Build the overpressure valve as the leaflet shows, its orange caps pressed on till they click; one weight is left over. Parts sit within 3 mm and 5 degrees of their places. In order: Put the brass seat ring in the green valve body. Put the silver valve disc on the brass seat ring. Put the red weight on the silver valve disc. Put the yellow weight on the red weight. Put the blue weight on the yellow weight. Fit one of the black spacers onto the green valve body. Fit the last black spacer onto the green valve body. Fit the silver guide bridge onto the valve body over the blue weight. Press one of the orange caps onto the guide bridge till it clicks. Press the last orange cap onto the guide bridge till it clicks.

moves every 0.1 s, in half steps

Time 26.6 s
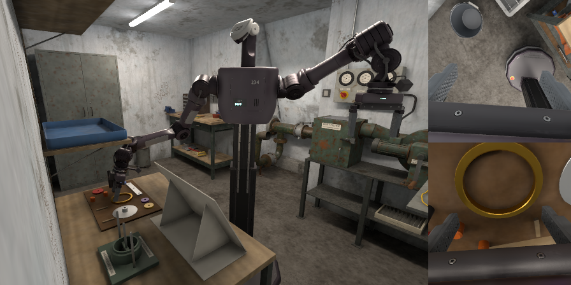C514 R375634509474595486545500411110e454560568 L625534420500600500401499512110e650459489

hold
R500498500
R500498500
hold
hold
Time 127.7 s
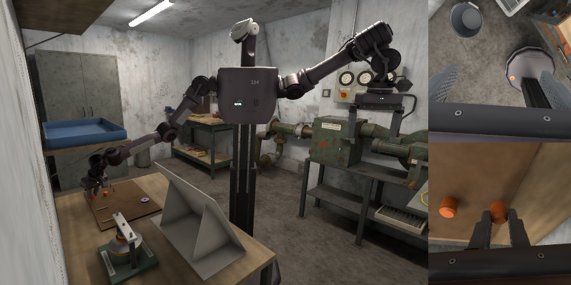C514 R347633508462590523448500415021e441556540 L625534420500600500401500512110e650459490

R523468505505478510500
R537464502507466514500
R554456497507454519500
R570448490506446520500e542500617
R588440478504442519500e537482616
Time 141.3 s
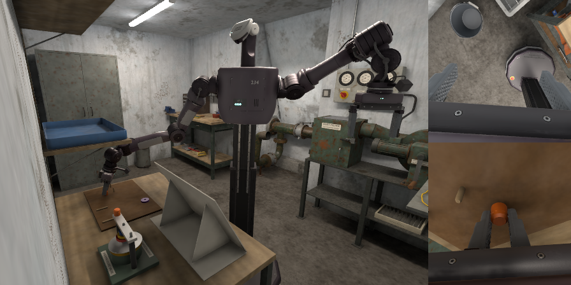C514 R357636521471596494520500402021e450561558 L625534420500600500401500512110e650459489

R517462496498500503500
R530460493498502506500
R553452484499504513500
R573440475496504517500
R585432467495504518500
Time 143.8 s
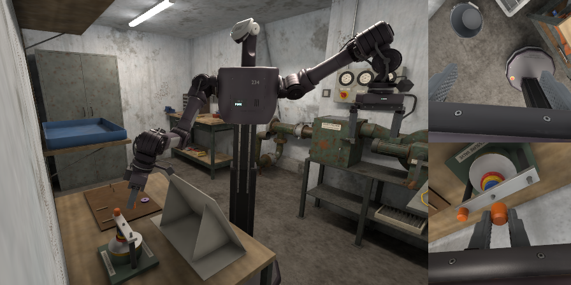C514 R435592411467594494519501402021e461557506 L625534419499600500401499512110e650459490

R504552434500510488500
R500544460498508492500
R499534480498504496500
R498520496
R499506502498502499500
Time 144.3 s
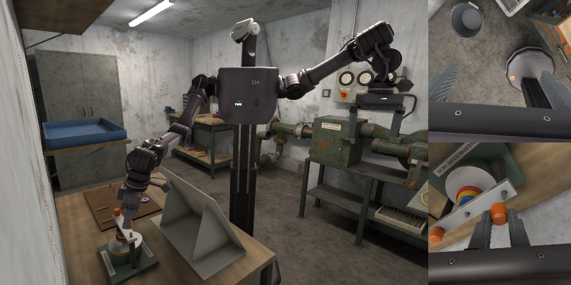C514 R435601402471596496515500401021e464549495 L625534420499600500401499512110e650459490

hold
hold
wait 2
R498500503
hold
hold
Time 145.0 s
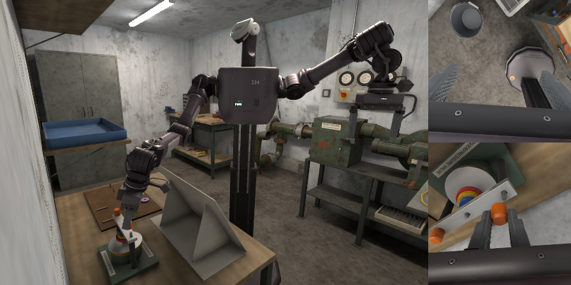C514 R435602402471596496514500401021e464549495 L625534420499600500401499512110e650459490

hold
R506500499
R512502493
R512500493
R507500497
R502506501
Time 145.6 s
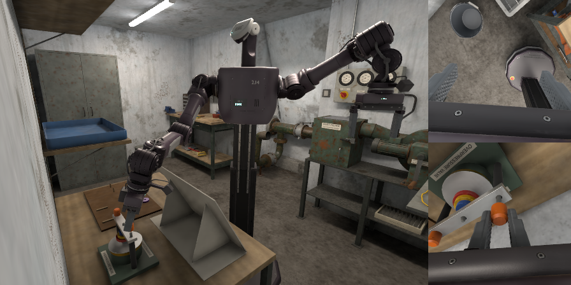C514 R437602400471596496514500401021e465548493 L625534419499600500401499512110e650459490

R500512504
R500514504
R500516504
R500518504
R498520503
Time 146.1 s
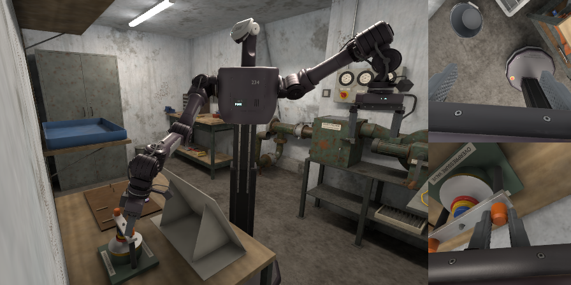C514 R437607400471596496514500401021e466548493 L625534420499600500401499512110e650459490

R498520503
R498520503
R498526503
R495532504
R495532504
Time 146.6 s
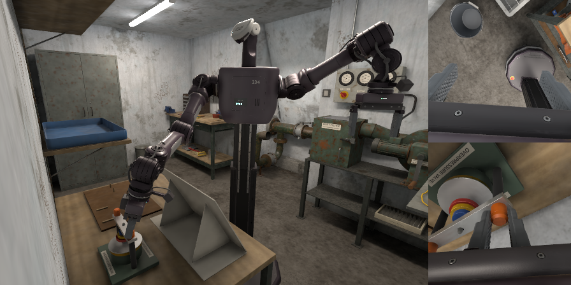C514 R437608400471595495514499401021e466547492 L626534420499600500401499512110e650459489

hold
hold
hold
R498518503
R498510503501498498500
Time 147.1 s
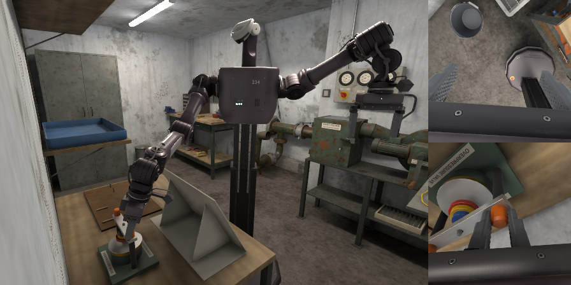C514 R437609400471596496514500401021e466547491 L626534420499600500401499512110e649459489

R500500504
R501492506
R502490504
hold
hold
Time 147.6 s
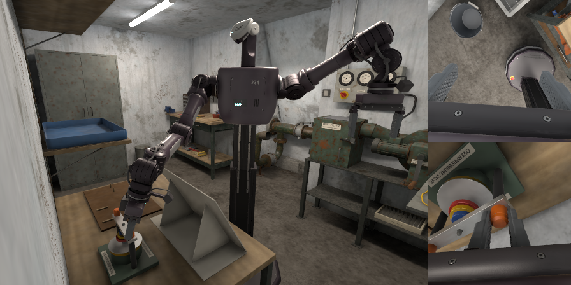C514 R437609400471596496515500401021e466548493 L625534419500600500401500512110e650459490

hold
R501494503500500500513
R501498503
hold
hold
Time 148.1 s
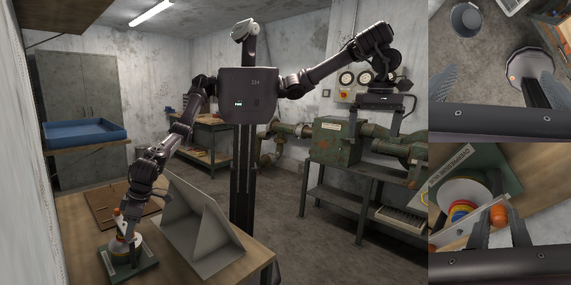C514 R437609400471596495515500401032e466548493 L625534420499600500401499512110e650459490

hold
hold
hold
hold
hold
hold
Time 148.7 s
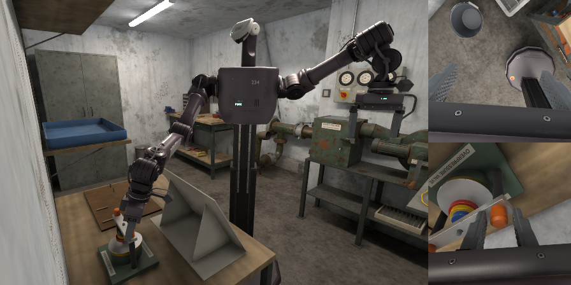C514 R437609400471596496515500401034e466548492 L625534420499600500401499512110e650459490

hold
hold
R498498506
hold
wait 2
R501488503
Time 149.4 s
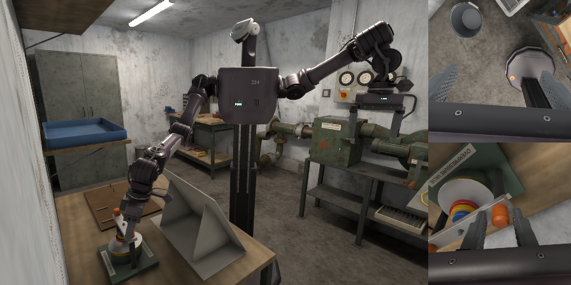C514 R437609400471596496515500401034e466548493 L625534420499600500401499512110e650459490

R501472503500500500540
R498450503500500500540
R495432508499500502540
R486424517500498504540
R477430528499494509540
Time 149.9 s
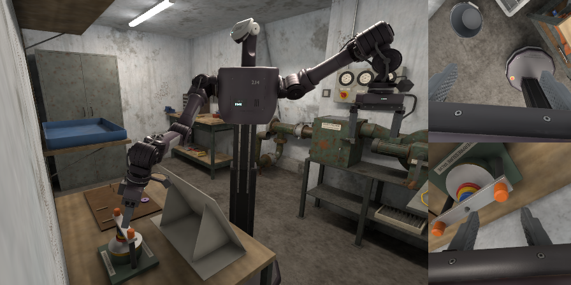C514 R436595402470595495515500401062e464549495 L625534419499600500401499512110e650459490

R471446531495490518540
R468464532495488526536
R467474536496492526500
R466474545495498523500
R459466564496502517500
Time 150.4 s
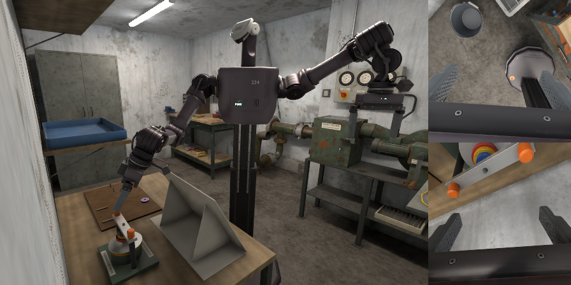C514 R427584411451586488523500403110e454553507 L625534420499600500401499512110e650459490

R451458580498506511500
R451458585498510506500
R454462580501510503500e488512545
R463472562501508503500e495510530
R475484543502506501500
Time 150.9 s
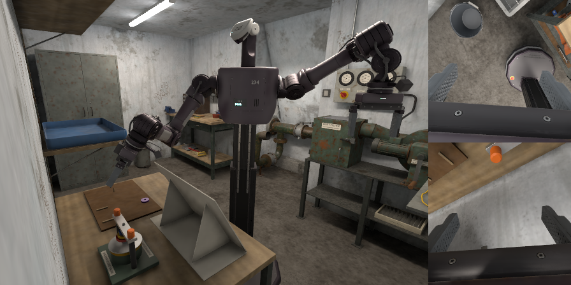C514 R415574431445583490516499401110e448557522 L625534420499600500401499512110e650459490

R488494523
R497498508500502500500
hold
hold
hold
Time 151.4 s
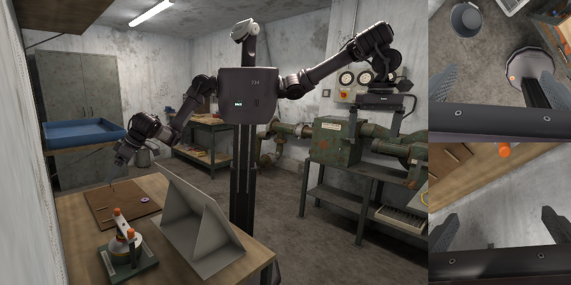C514 R413573434445583492514500401110e448558524 L625534419499600500401499512110e650459490

hold
hold
hold
hold
hold
